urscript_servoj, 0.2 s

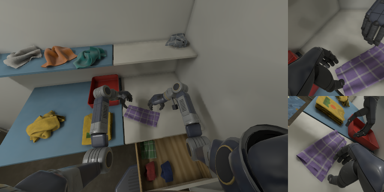R joints 27 25 -25 76 47 -90 -76, 489 -169 833, 1 0 -100, 25 97 1, 44, tips 15 17 124, 21 76 125, 4 76 125, -13 76 122, -27 79 109. L joints -22 30 18 72 18 -76 -24, 548 17 859, -18 -19 -96, -84 54 5, 47, tips 15 -16 124, 21 -77 125, 4 -78 126, -13 -79 121, -28 -80 109. Torso joints 637. Base. Head -10 52. Camera 112 -18 1491, 60 -10 -79, -17 -98 0
servoj([0.4776, 0.4402, -0.4385, 1.3213, 0.8152, -1.5624, -1.3280]) # right
rq_move(139) # right
set_thumb([0.015, 0.017, 0.124]) # right
set_index([0.021, 0.076, 0.125]) # right
set_middle([0.004, 0.076, 0.125]) # right
set_ring([-0.013, 0.076, 0.122]) # right
set_little([-0.027, 0.079, 0.109]) # right
servoj([-0.3863, 0.5240, 0.3164, 1.2549, 0.3227, -1.3198, -0.4123]) # left
rq_move(130) # left
set_thumb([0.015, -0.016, 0.124]) # left
set_index([0.021, -0.077, 0.125]) # left
set_middle([0.004, -0.078, 0.126]) # left
set_ring([-0.013, -0.079, 0.121]) # left
set_little([-0.028, -0.080, 0.109]) # left
set_torso([0.637])
set_base([0.000, 0.000, 0.0000])
set_head([-0.1741, 0.9064])

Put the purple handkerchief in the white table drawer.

servoj([0.4761, 0.4505, -0.4361, 1.3170, 0.8192, -1.5685, -1.3245]) # right
rq_move(138) # right
set_ring([-0.013, 0.076, 0.121]) # right
servoj([-0.3903, 0.4870, 0.3186, 1.3037, 0.3656, -1.3154, -0.4553]) # left
rq_move(129) # left
set_index([0.021, -0.078, 0.125]) # left
set_base([0.000, 0.000, 0.0002])
